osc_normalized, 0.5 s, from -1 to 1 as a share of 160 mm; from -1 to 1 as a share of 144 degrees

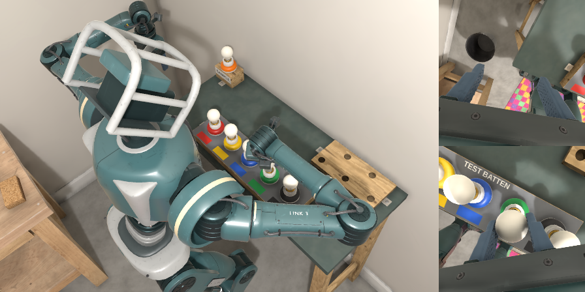R 340 -96 132, 24 19 -95, 65 -76 1, 42. L 315 455 202, 1 0 -100, 22 -97 0, 80. Base. Camera -130 -609 1195, 30 50 -81, 76 -64 -11

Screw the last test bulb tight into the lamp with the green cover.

[0.041, 0.018, -0.063, 0.000, 0.000, 0.000, 0.42, 0.000, 0.000, 0.000, 0.000, 0.000, 0.000, -0.45, 0.000, 0.000, 0.000]
